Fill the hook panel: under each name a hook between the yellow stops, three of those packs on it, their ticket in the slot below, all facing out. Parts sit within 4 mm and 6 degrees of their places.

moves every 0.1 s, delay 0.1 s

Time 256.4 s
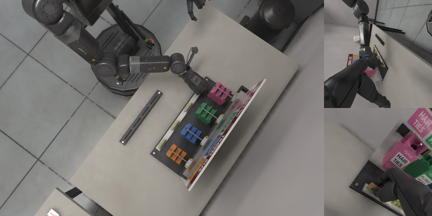C583 R548814316519597487578477442000t515538624i523552625m505553625r490543556l478542551e440765333 L543774398552575460560500580096t515512623i524394624m507393625r490460565l479461559e524711507

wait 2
Rt502513495m500495498
Rt501506498i499497499m500498499
Rt500499500i500501500m500500499
Rt500499500m500501500
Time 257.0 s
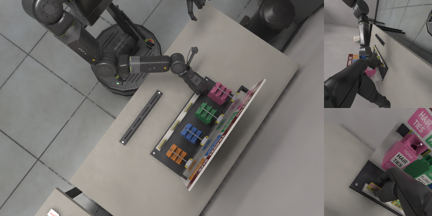C583 R548814316519597487578477442000t515538624i523553626m506553625r490543556l478542551e440765333 L543774398552575460560500580096t515512623i524394624m507393625r490460565l479461559e524711507

Rt500498500i500502500m500502500
Rt500498500i500502500m500502500
Rt500496500i500504500m500504500
Ri500506500m500505500r500498503l501499504
Rt500498500r500497504l500499503
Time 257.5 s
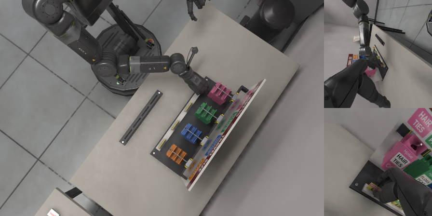C583 R548814316520597487578477442006t514535624i523556626m506556625r490543556l478542551e440765333 L543774398552575460560500580096t515512623i524394624m507393625r490460565l479461559e524711507

Rr500498507l501498506
Rl500499503
Rm501501500r500500504l500500503
Rl500500502
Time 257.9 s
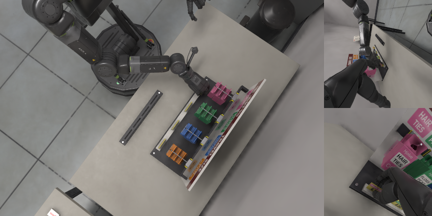C583 R548814316520597487578477442013t514533624i523561626m506560625r490540563l478539556e440765333 L543774398552575460560500580096t515512623i524394624m507393625r490460565l479461559e524711507

R498495500498500497500r500500502
R497490501496500494500t501499500i500501500m500501500r500500502
R494484502493500491500t501493500i500507500m500507500l501500501
R491480503492500488500t500488500i500512500m500512500
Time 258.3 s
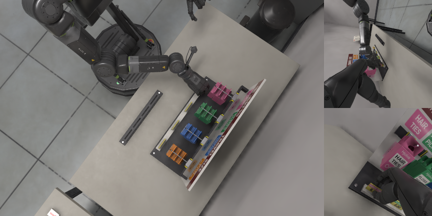C583 R548812316523596484577472443013t515533624i523561626m507561625r490540565l478539558e438766333 L543774398552575460560500580096t515512623i524394624m507393625r490460565l479461559e524711507

R480477504493500490500t500484500i500516500m500516500l501500501
R467475505t500482500i500517500m500517500e464510493
R459475505e462508489
R458477505
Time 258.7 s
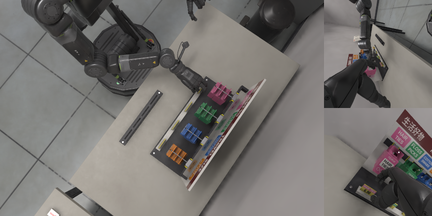C583 R540803317535591476573458446046t515517624i523578626m507578625r490540566l479539559e427771333 L543774398552575460560500580096t515512623i524394624m507393625r490460565l479461559e524711507

R466482504
R477487503
R488494502
R495498500
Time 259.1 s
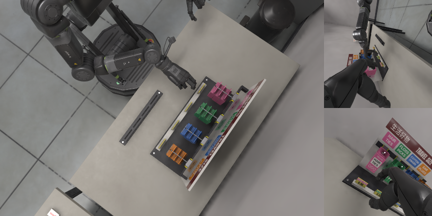C583 R527795319535591476573458446060t515509624i523584626m507584625r490540566l479539559e415772330 L543774398552575460560500580096t515512623i524394624m507393625r490460565l479461559e524711507

hold
hold
hold
hold
